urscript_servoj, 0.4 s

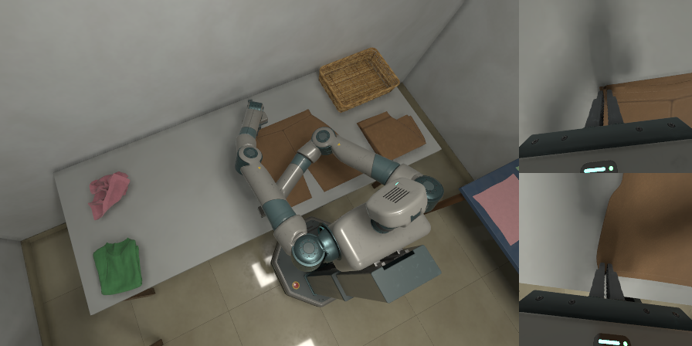R joints 73 -18 -111 95 72 -77 118, 325 226 15, 0 0 -100, 0 -100 0, 5. L joints 79 8 -109 44 97 -68 36, 764 106 17, 0 0 -100, -1 -100 0, 9. Torso joints 775. Base. Camera 83 446 1519, 29 -17 -94, -43 -90 3
servoj([1.2702, -0.3125, -1.9337, 1.6595, 1.2491, -1.3366, 2.0648]) # right
rq_move(244) # right
servoj([1.3798, 0.1321, -1.8974, 0.7610, 1.6942, -1.1925, 0.6295]) # left
rq_move(238) # left
set_torso([0.775])
set_base([0.000, 0.000, 0.0000])

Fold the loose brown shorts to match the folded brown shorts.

servoj([1.2882, -0.3017, -1.9128, 1.6852, 1.2714, -1.3537, 2.0679]) # right
rq_move(242) # right
servoj([1.3894, 0.1359, -1.8943, 0.7785, 1.6932, -1.1983, 0.6405]) # left
rq_move(242) # left
set_base([0.000, 0.000, -0.0003])
